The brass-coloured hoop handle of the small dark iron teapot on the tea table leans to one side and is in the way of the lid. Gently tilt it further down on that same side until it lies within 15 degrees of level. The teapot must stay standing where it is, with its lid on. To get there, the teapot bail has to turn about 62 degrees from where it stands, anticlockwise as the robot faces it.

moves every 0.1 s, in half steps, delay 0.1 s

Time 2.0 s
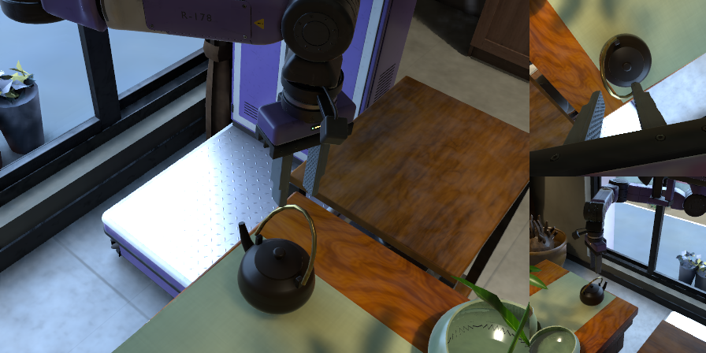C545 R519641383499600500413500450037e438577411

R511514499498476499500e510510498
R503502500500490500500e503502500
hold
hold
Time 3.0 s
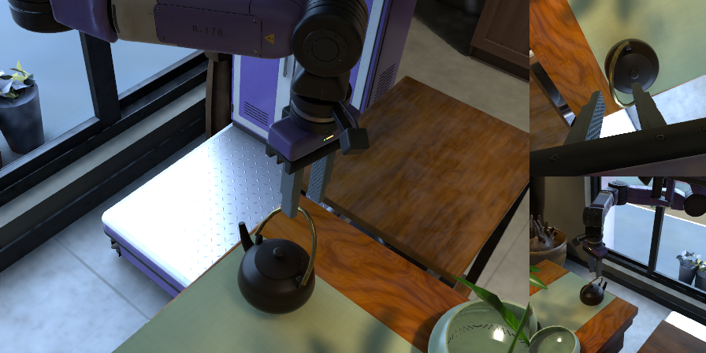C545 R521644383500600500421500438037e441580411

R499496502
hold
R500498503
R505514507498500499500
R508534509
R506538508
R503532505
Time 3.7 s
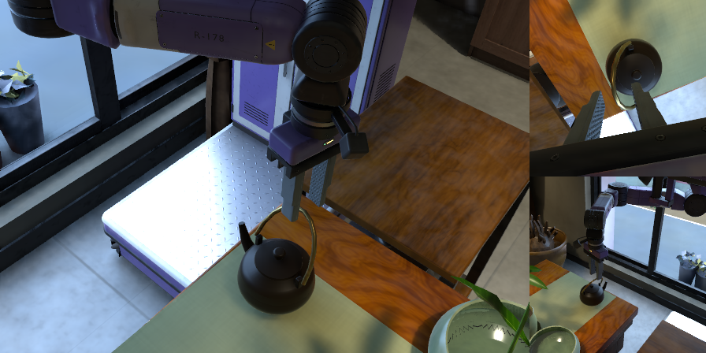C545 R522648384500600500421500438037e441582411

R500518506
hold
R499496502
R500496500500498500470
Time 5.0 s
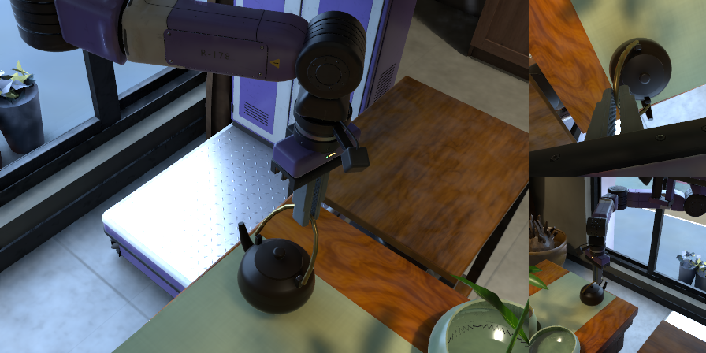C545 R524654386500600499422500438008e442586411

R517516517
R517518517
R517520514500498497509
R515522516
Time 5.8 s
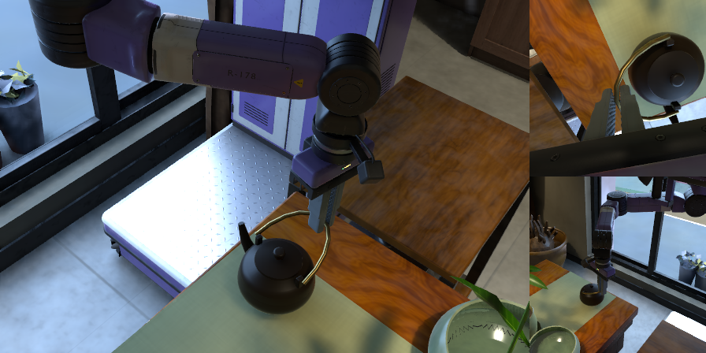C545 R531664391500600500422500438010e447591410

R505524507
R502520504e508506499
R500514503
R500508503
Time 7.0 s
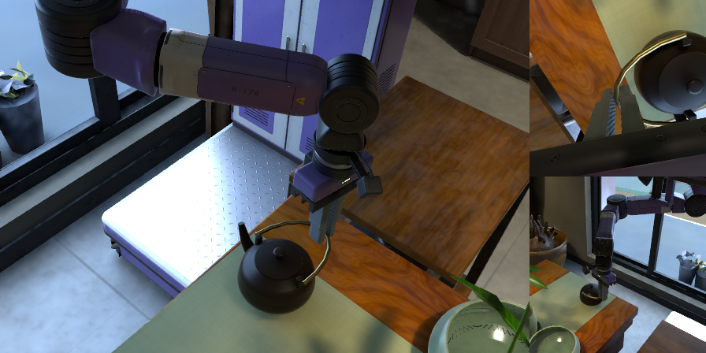C545 R532671392501600500422500438010e449595410

hold
hold
hold
hold
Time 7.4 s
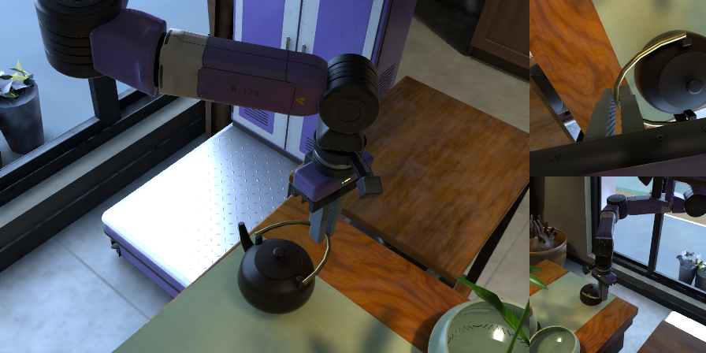C545 R532671392501600500422500438010e449595410

hold
hold
R500486503500500500510
R500466503
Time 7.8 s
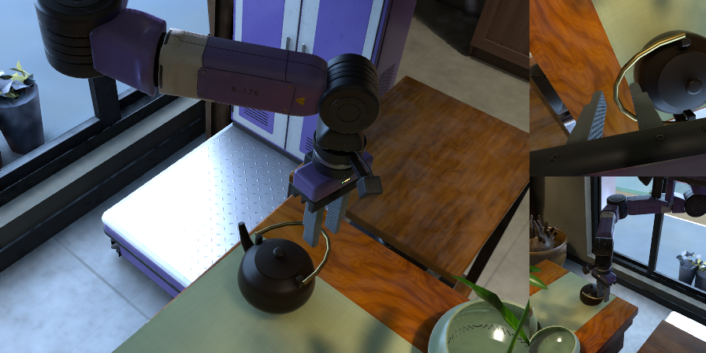C545 R532671392500600500422500438043e449595410

R499438502500500500531
R499414502e500452497
R499404502500500500540e500444497
R499408502500500500535e500448500
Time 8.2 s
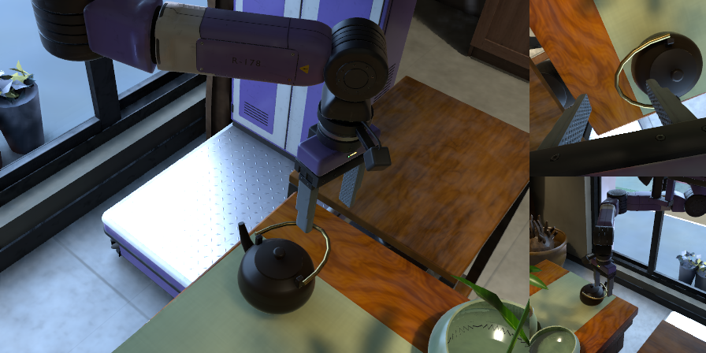C545 R532656392501600500422500438085e448588410

R497426503
R500448503
R500468503
hold
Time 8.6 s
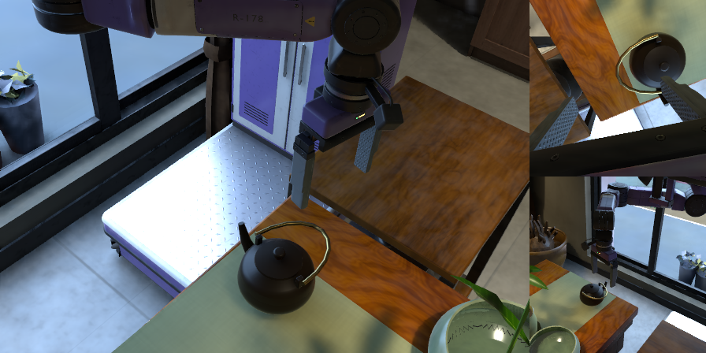C545 R532642392501600500422500438110e448579410

hold
hold
hold
hold
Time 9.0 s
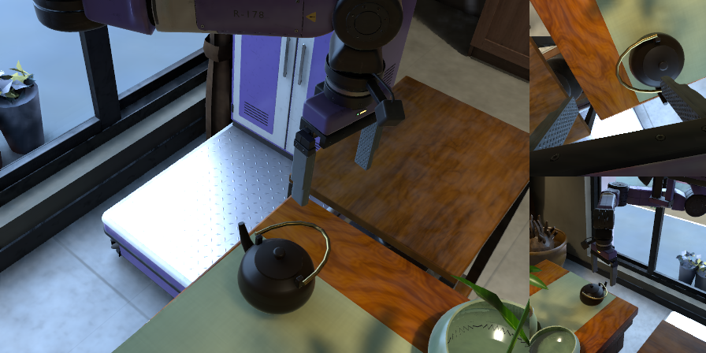C545 R532641392501600500422500438110e448579410

hold
hold
hold
hold
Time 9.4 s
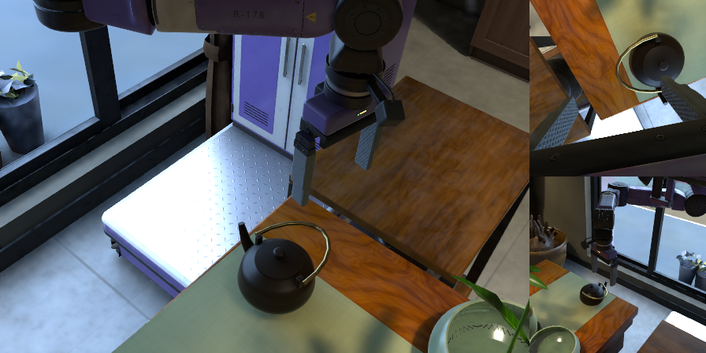C545 R532642392501600500422500438110e448579410

done
